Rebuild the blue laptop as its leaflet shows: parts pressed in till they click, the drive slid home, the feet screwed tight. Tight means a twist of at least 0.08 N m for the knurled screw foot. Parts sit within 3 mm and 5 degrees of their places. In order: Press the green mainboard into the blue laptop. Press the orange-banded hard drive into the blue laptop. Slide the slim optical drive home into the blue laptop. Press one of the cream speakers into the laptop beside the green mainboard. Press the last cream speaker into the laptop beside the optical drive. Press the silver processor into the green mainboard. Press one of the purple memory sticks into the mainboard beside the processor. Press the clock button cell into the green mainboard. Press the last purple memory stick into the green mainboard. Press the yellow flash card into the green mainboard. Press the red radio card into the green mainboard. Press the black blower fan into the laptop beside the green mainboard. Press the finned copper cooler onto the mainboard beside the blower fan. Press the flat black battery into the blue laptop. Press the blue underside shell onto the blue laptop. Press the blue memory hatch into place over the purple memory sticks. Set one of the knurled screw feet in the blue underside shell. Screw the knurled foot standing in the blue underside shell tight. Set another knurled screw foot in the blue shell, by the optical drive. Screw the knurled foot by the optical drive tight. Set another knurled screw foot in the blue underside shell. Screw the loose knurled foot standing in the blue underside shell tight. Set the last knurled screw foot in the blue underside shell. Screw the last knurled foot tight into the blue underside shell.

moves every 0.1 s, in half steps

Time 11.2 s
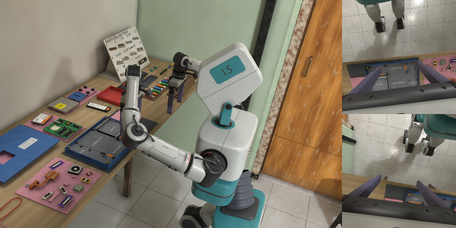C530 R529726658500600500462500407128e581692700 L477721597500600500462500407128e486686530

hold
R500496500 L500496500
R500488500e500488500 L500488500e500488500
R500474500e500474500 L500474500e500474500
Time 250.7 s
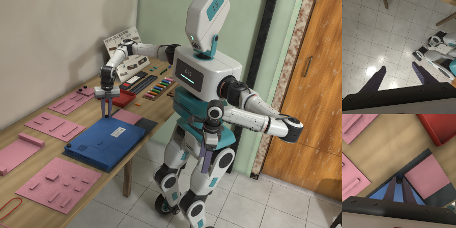C530 R439759673500600500597500523021e458684746 L559728549499600501499499600094e634671542

hold
hold
R500500500500500500500
R500500500500502500514
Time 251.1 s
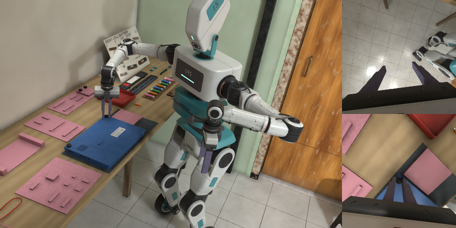C530 R439759673500600500599500514021e458684746 L559728549499600501499499600094e634671542

R500500500500500500508
hold
R500500500500500500500
hold
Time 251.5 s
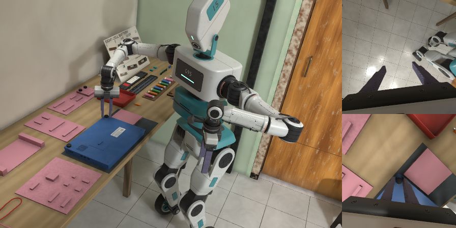C530 R439759673500600500599500514029e458684746 L559728549499600501499499600094e634671542

hold
R500500500500492500500
R500500500500454500500
R500500500500412500500
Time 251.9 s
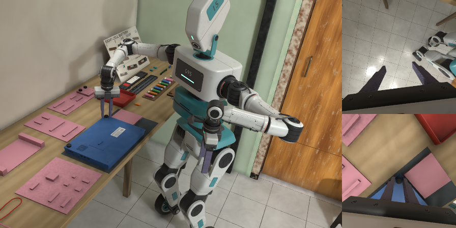C530 R439759673500600500593500537029e458684746 L559728549499600501499499600094e634671542

R500500500500394500500
R500500500500390500500
R500500500499390502500
R500500500499390502500
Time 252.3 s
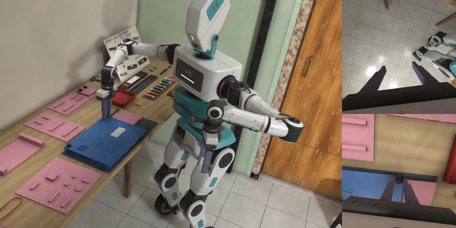C530 R439759673500600500535500594029e458684746 L559728549499600501499499600094e634671542

R499500502500390500500e499492502
R500500500500390500500
R498500499500390500500
R500500500500390500500
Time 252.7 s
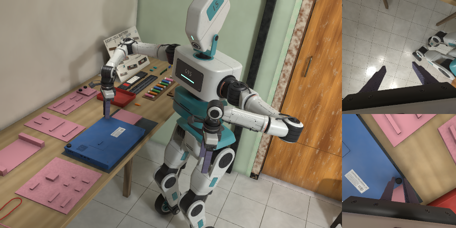C530 R439759674500600500454500589029e457683746 L559728549499600501499499600094e634671542

R500500500500392500500
R501500498498392499500
R501500498498390499500e499492502
R500500500500390500500
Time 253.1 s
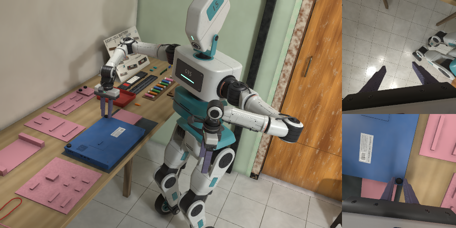C530 R439759673500600499404500526029e457682746 L559728549499600501499499600094e634671542

R500498500500390500500
R500500500500390500500
R499500502500390500500
R499500502500390500500
